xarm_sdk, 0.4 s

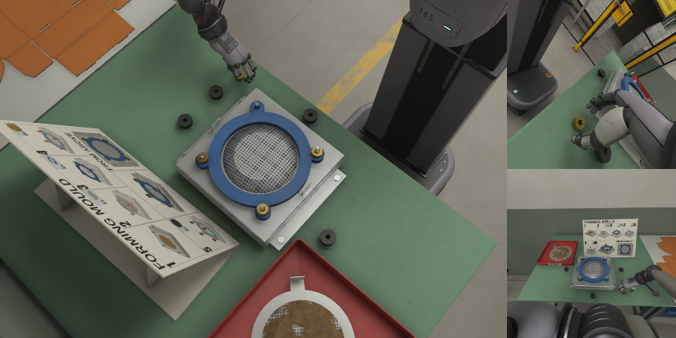R 326 -317 31, 0 0 -100, -1 100 0, 46, tips 13 10 104, 20 68 105, 6 69 105, -9 34 55. Base. Camera 768 176 991, -27 -29 -92, -68 74 -3
arm.set_servo_cartesian([326.2, -317.0, 31.2, 179.9, 0.0, -179.6])
arm.set_gripper_position(485)
arm.move_thumb(12.8, 9.7, 104.4)
arm.move_index(20.4, 67.9, 105.3)
arm.move_middle(5.7, 68.7, 105.1)
arm.move_ring(-8.8, 33.5, 55.0)
base.move(0.0, 0.0, 0.0)

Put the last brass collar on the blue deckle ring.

arm.set_servo_cartesian([327.4, -317.2, 12.5, 180.0, 0.0, -179.6])
arm.set_gripper_position(146)
arm.move_thumb(12.8, 27.7, 104.5)
arm.move_index(20.4, 53.8, 105.3)
arm.move_middle(5.7, 54.7, 105.2)
arm.move_ring(-8.9, 34.0, 54.6)
base.move(0.0, 0.2, 0.0)
